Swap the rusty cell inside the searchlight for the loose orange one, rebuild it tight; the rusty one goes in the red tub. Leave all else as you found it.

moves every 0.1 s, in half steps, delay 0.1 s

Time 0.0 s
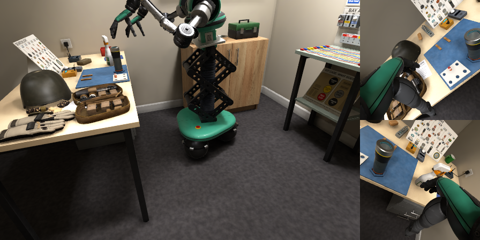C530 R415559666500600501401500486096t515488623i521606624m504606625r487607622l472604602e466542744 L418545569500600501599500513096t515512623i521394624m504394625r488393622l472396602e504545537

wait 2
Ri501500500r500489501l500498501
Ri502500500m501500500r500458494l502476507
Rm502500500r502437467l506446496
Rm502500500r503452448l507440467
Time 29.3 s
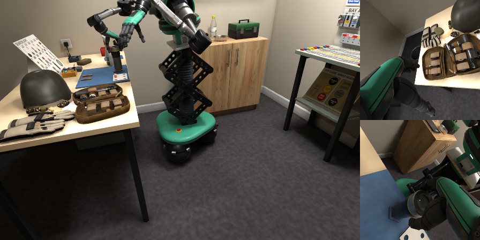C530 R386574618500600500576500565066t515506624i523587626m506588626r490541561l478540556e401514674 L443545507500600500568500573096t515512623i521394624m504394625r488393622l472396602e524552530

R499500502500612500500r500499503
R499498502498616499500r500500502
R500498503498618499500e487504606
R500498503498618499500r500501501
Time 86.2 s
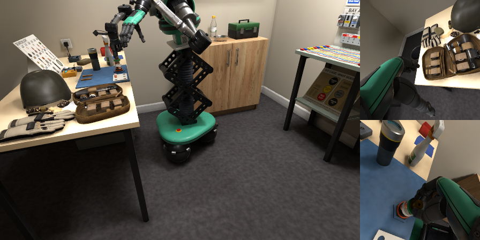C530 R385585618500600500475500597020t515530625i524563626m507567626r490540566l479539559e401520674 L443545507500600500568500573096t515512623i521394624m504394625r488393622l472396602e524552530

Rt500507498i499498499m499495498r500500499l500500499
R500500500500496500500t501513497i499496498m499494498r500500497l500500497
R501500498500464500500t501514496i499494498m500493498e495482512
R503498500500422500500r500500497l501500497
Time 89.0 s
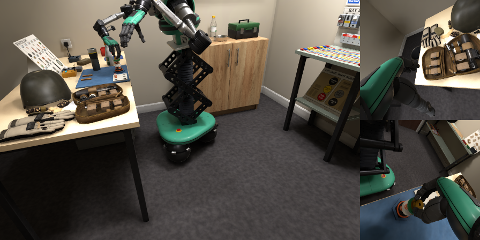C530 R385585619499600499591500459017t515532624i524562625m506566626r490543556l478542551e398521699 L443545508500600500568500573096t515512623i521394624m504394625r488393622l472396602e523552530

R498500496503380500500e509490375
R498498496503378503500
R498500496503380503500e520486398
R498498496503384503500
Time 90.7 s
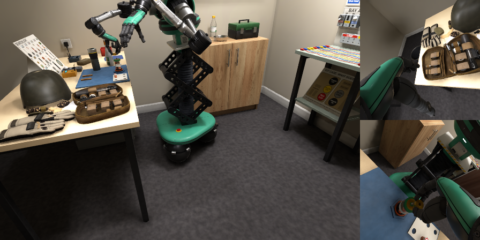C530 R381577615500600500594500535017t515532624i524562625m506566625r490543556l478542551e402517671 L443545508500600500568500573096t515512623i521394624m504394625r488393622l472396602e524552530

R441502448498606499500e507518483
R441504448499608502500e500514497
R443512450499608502500e493512517
R447524454499608502500e484512545
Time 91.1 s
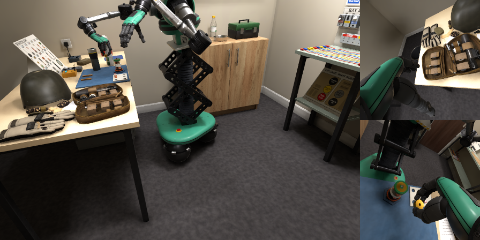C530 R370578605500600501593500463017t515532624i524562625m506566625r490543556l478542551e403520669 L443545507500600500568500573096t515512623i521394624m504394625r488393622l472396602e524552530

R454542462497608500500e479514569
R467558474499608502500e476514594
R481568486499606502500e479506599
R492572493496602502500e484496587
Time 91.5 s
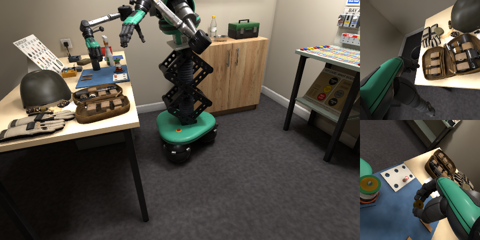C530 R362587598501600502543501410017t515532624i524562625m506566625r490543556l478542551e399522683 L443545507500600500569500573096t515512623i521394624m504394625r488393622l472396602e524552530

R497568497496598502500e491474559
R503556500496584502500
R504540498499566502500
R504530498499552502500
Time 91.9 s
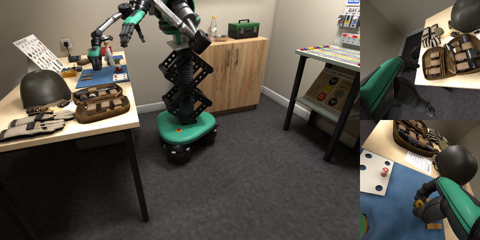C530 R361600598501600500481500402017t515532624i524562625m506566625r490543556l478542551e398516689 L443545507500600500568500573096t515512623i521394624m504394625r488393622l472396602e524552530

R504528498499548502500e514420435
R503532500499540502500t500511497i498494498m501493498e519434426
R499536502500526500500e515474441
R502534501e507504471
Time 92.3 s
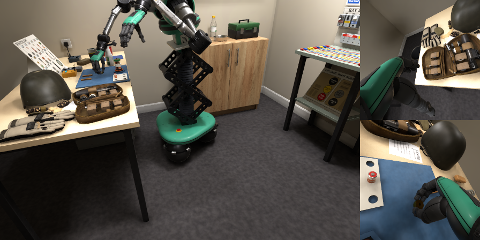C530 R362606597500600500453500412017t515532624i523562625m506566626r490543556l478542551e400505678 L443545507500600500568500573096t515512623i521394624m504394625r488393622l472396602e524552530

R499520502500504500500e502508489
Re501500496
hold
hold
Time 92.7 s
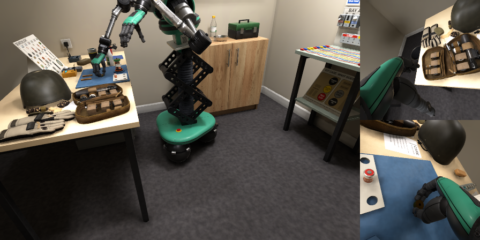C530 R361609597500600500450500413017t515531624i523561625m507566626r490543556l478542551e400506676 L443545508500600500569500573096t515512623i521394624m504394625r488393622l472396602e523552530

R500500500t500509498i500496499m500495498
Rt500503499i500499499m500498499e498506509
R502498501500498500500t500499500i500501500m500501500
Rt500499500i499502500m500501500
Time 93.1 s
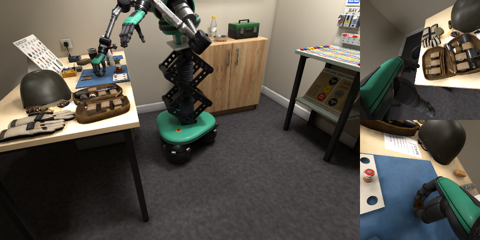C530 R361609597500600500450500413018t514531624i523562625m507566626r490543556l478542551e400507678 L443545507500600500568500573096t515512623i521394624m504394625r488393622l472396602e524552530

Rt500498500m500502500e496508510
Rt500498500i500502500m500502500
Rt500494500i500505500m500505500r500499501l500499501
R500500500t501493500i501507500m500505500r500498504l501498504
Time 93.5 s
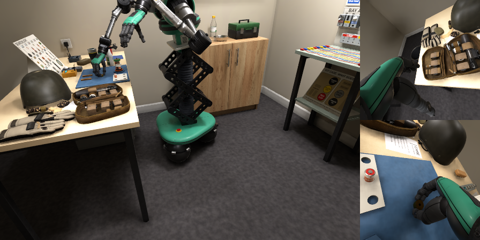C530 R362609598500600500451500413024t514528624i523565625m507569626r490543556l478542551e400508679 L443545507500600500569500573096t515512623i521394624m504394625r488393622l472396602e524552530

Ri501506501m500503500l500499503
Rr500499507l501498505
R500484500i500502500l500500503
R500458500m499499500r500500504l500500503e496488529
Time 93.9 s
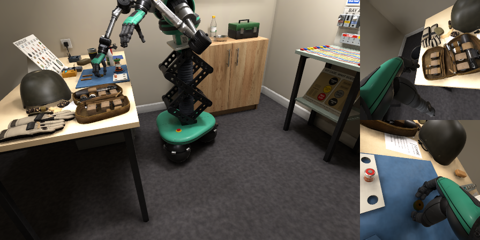C530 R362609598500600500451500413035t515522624i524572626m507573626r490540563l478540556e400507679 L443545507500600500568500573096t515512623i521394624m504394625r488393622l472396602e524552530

R500428500r500500502l500500502e493486550
R502404501e492484560
R508390507t500495500i500505500m500505500
R520388517t500489500i500511500m500511500l501500501
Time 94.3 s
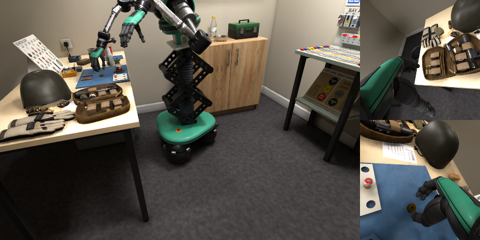C530 R362594598499600500451500413036t515521624i524573625m506572626r490540565l478540558e399503690 L443545507500600500569500573096t515512623i521394624m504394625r488393622l472396602e524552530

R542408534
R569444555l500499501e512458577
R587476571
R593494579t500499500
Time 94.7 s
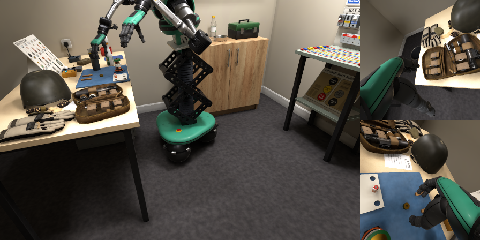C530 R371578605499600500451499413056t515511624i524583625m506583626r490540566l479539560e401493704 L443545507500600500569500573096t515512623i521394624m504394625r488393622l472396602e524552530

R582514570
R561538551
R536554529503502497500
R517556515
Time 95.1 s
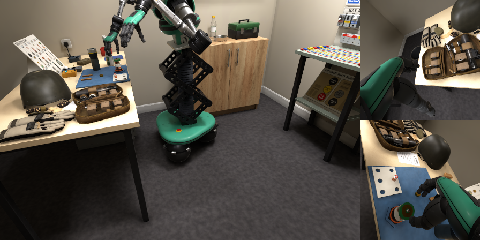C530 R386582618499600499451499413057t515510624i524583625m506583626r490540566l478539560e403495715 L444545508500600500569500573096t515512623i521394624m504394625r488393622l472396602e524552530

R506542502
R502522501
Re500496494
hold
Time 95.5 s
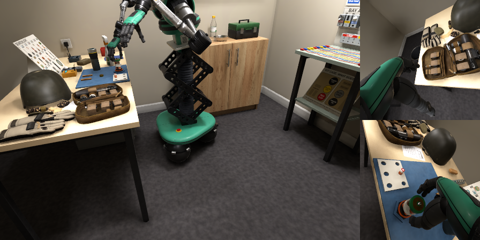C530 R387589619500600500450500414057t515510624i524583625m506583626r490540566l478539560e402499714 L443545507500600500568500573096t515512623i521394624m504394625r488393622l472396602e524552530

hold
Rt500503500i500497500m500497500
Ri500498500m500498499
Rt500508500i500496500m500496499r500500498l501501498
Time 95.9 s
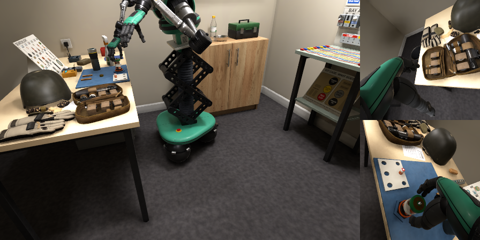C530 R387589619500600500450500413055t515512624i524582625m506581626r490540566l478539560e402498714 L443545507500600500569500573096t515512623i521394624m504394625r488393622l472396602e524552531

Rt500501500i500499500m500499500r500500501l501500500
Rt500504500i500497500m500497500r500500499l500500499
Rt500501500m500498500r500500501l500500501
Rt500504500i500495500m500495500
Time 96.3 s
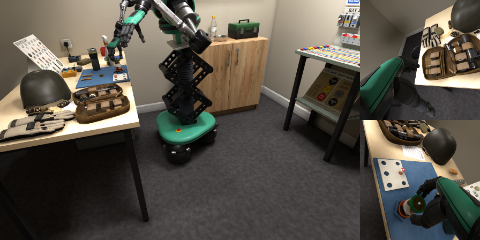C530 R387589619500600500450500413047t515516625i524579625m506579625r490540565l479539559e402498714 L443545507500600500568500573096t515512623i521394624m504394625r488393622l472396602e524552531

Rt500504500i500495500m500495500
R500500500t500504500i500495500m500501500
Rt500500499i500499500m501500500
R500500500t500504499i500498499m500497499r500500499l500500499
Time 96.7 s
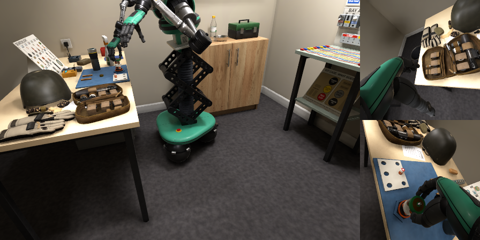C530 R387589619500600500450500413042t515519625i524575626m506577625r490540566l479539560e402498714 L443545507500600500568500573096t515512623i521394624m504394625r488393622l472396602e524552531

Rt501507499i499496499m500495499r500500497l500500497
Rl501500497
Rr500500497
Rt500506499r500500497l501501498
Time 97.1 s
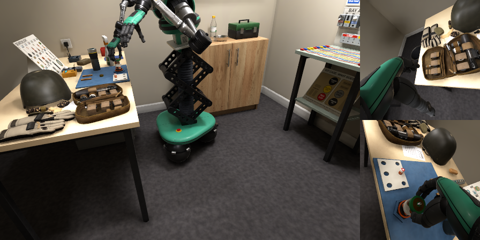C530 R387589619500600500450500413040t515520624i523575625m506576625r490540563l479539557e402498714 L443545507500600500568500573096t515512623i521394624m504394625r488393622l472396602e524552531

Rl500500498
R500496500500498500500r500500497l500500498
R500488500l500500498
R502478501500500500500
